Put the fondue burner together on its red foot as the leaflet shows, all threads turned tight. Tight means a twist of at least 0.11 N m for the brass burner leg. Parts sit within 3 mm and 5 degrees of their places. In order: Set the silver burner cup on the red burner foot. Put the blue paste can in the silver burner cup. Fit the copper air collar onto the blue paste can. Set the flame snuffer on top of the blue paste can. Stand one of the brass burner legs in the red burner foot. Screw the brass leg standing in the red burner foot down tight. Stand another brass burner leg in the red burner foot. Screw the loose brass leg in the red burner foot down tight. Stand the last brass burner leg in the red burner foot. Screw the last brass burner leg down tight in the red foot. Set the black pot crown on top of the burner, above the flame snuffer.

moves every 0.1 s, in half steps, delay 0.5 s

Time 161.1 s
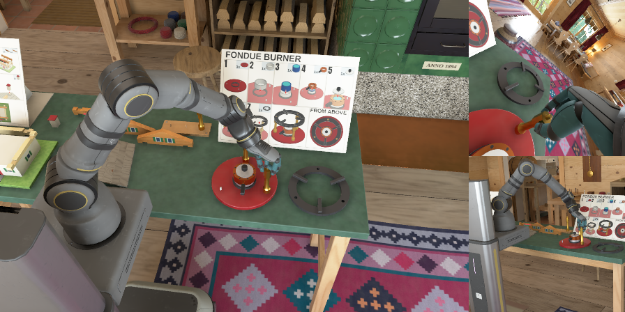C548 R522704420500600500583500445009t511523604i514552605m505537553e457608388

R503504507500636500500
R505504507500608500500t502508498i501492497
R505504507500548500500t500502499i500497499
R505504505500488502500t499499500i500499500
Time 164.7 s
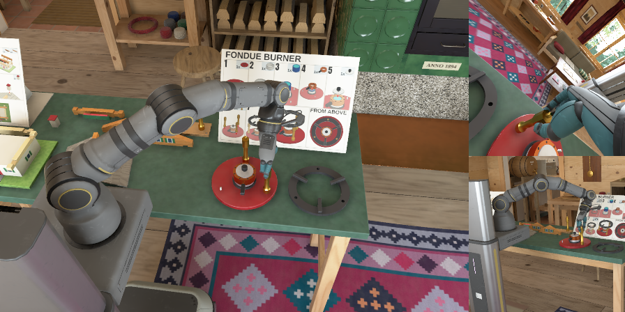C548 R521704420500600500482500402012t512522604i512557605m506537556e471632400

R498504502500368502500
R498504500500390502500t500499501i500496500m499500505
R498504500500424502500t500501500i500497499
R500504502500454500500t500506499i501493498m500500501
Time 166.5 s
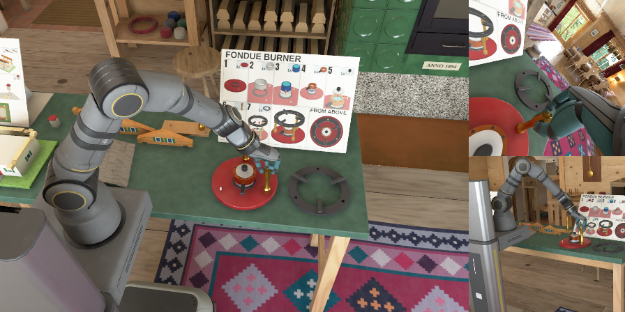C548 R521704420501600500599499486008t513524604i513554605m505536555e454605385

R500504502498654502500
R501504504498654502500
R501502506498650502500
R502502508500634502500
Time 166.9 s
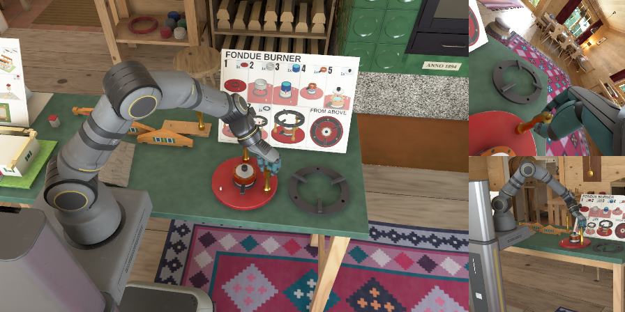C548 R522704420500600500578500438009t512523604i513552605m505537553e459610389

R503502507500606500500t503508498i501492498
R503504506500548500500t500502499i500497499
R503504506500488500500t499499500i500499500
R503504504500428502500t498498500i500500499
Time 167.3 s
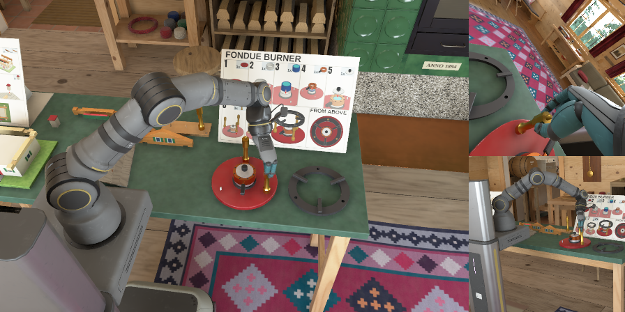C548 R522704419500600500509500400009t511524604i513553605m505537553e467624398

R503502504500388502500t499498500i500501500
R505502503500362500500
R505502503500350500500
R505502503500346500500
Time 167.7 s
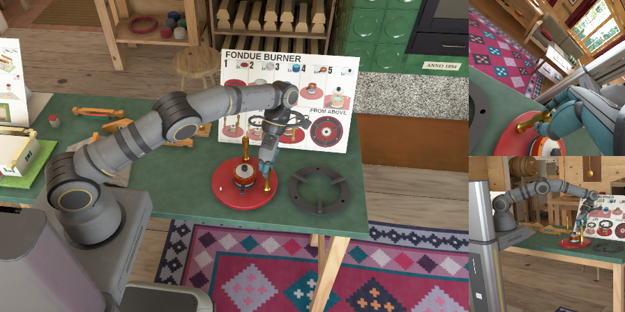C548 R521704420500600500451500413009t513524604i514554605m505537553e473637401

R502502502498346500500
R500502502498346500500
R498504502498350500500t501502501i499497500m500499509
R496504503500366500500t501500501i500499500
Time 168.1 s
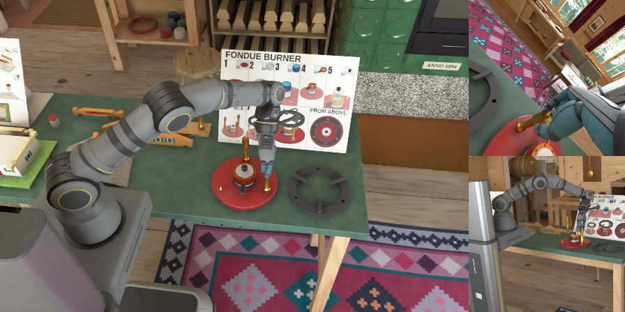C548 R521704420500600500494500400013t512522604i513557605m505537553e469627399

R496504501500394502500t501504499i500496499m500500506
R498504500500452502500t501508498i501492498m500501499
R500504500500512502500t501511497i502489497m500500497
R504504501500572500500
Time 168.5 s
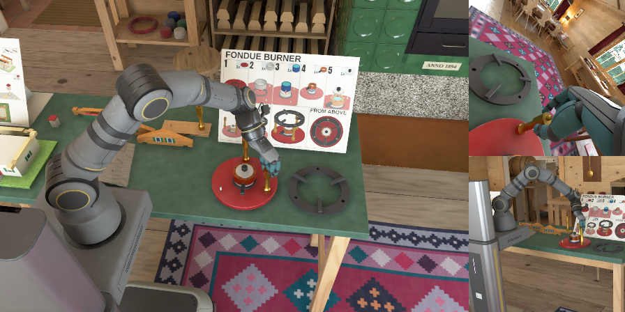C548 R522704420500600500568500427013t512521604i513556605m505537553e460612392

R504502501500614500500t499510497i501488496m500500497
R502502502500638500500
R500502502500650500500t501511497m500500497
R498504502500652500500t502512497i502490497
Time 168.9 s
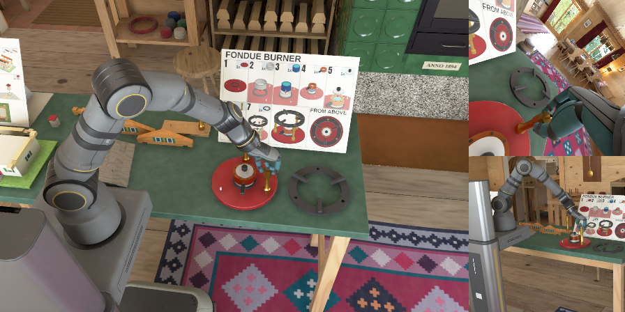C548 R521704420500600499598500479009t514523604i513554605m505537561e454605385

R499504504498654500500
R499504504498654502500m500500498
R501504506498650502500
R503502506500632502500
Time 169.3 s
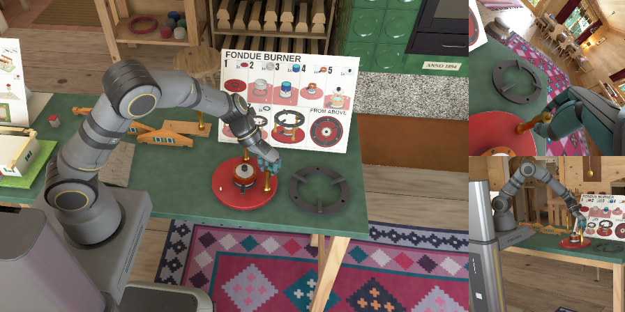C548 R522704420500600500578500438009t512523604i513552605m505537557e459610390

R503502507500604502500t502508498i501491497m500501499
R503502506500546502500t500502499i500496499m500501500
R503504506500488502500t499499500i500499500m500500501
R503504504500428500500t499498500i500501500
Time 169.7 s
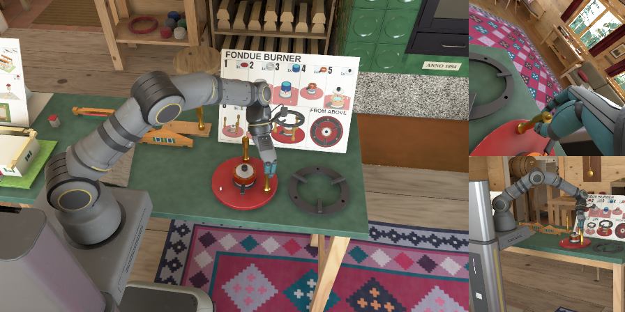C548 R522704420501600500508500400008t512524604i514553605m505536555e467624399

R505504503500388500500t499498500
R505502503500362500500
R504502501500352500500
R503500504500348500500
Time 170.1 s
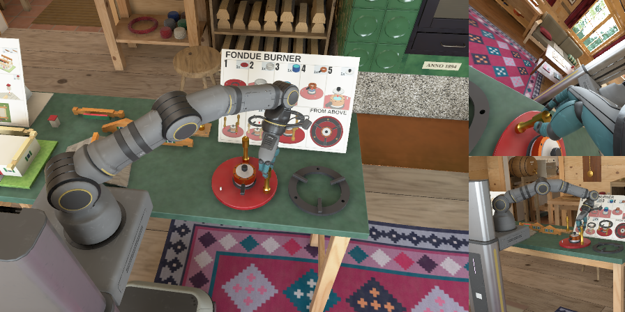C548 R521704420500600500450500413009t513524604i514554605m505537553e473637401

R502502502500348500500
R500502502498348500500
R500502502498352500500i500501500m500499503
R498504502498368500500
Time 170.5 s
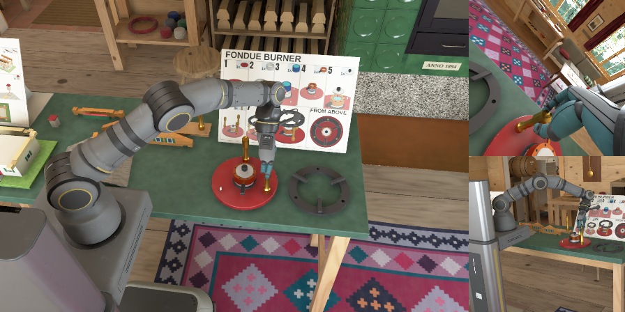C548 R521704420500600500492500400012t513522604i514556606m505537554e469627400

R498504502500390502500t500499501i499498500m500500507
R498504500500424502500t500502500i499498499e465466464
R500502502500454502500t501507499i500494498m500501503
R502502502500476500500t501512497i501489497m500500498
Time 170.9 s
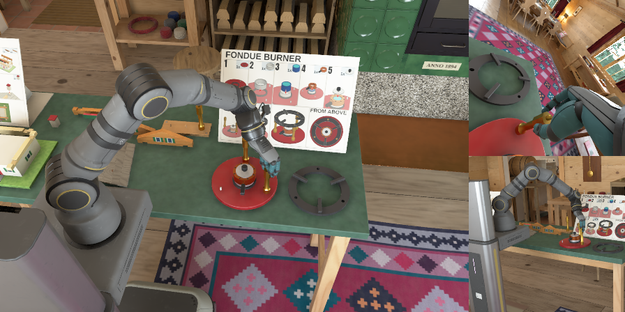C548 R522704420500600500566500425012t512522604i514556605m505537554e460613393

Rt501510498
Rm500500497
Rm500500497
hold
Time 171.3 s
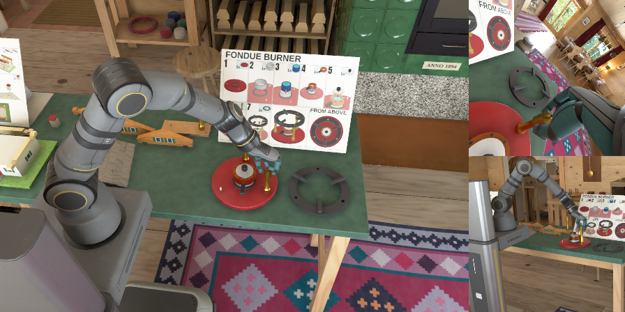C548 R521704420500600499598500478012t512521605i513555605m506536561e454605385

Rt500509497i502490497m500500497
R502502502500506500500i502489497
R502502502500526500500t500510497m500500497
R504502501500552500500
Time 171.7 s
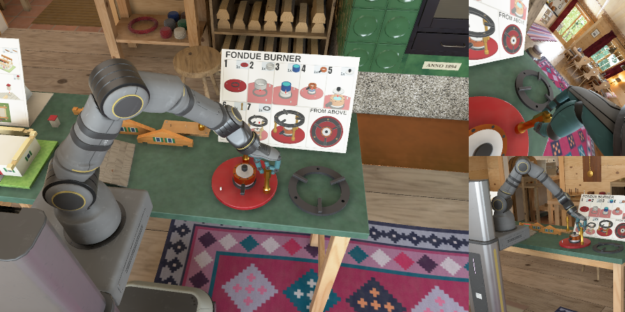C548 R521704420500600499599500489008t513524604i513554605m506536559e454605384

R504502501500588500500m500501498
R504502501500618500500
R502502502500638500500
R500502502500648502500
R500502502500652502500
